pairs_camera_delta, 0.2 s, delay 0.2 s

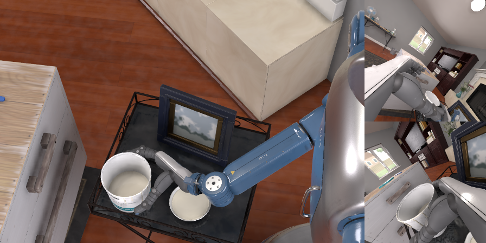R -154 184 1827, -88 41 22, -25 -82 51, 136, tips 20 -25 170, 30 158 171, 6 158 173, -18 159 168, -40 155 140. L -59 351 1460, 1 -74 67, 97 16 17, 136, tips 21 15 175, 30 -148 177, 6 -149 178, -18 -150 173, -40 -147 146. Camera 2186, -3 -53 -85

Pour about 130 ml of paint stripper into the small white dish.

R: position x=+5 y=-3 z=-2 thumb thumb_x=+4 thumb_y=-6 thumb_z=-5 index index_x=+0 index_y=+7 index_z=-6 middle middle_x=+0 middle_y=+7 middle_z=-6 ring ring_x=+1 ring_y=+7 ring_z=-5 little little_x=+0 little_y=+7 little_z=-5 | L: position x=+0 y=+0 z=+0 rotation rx=+0.0 ry=-0.1 rz=+0.1
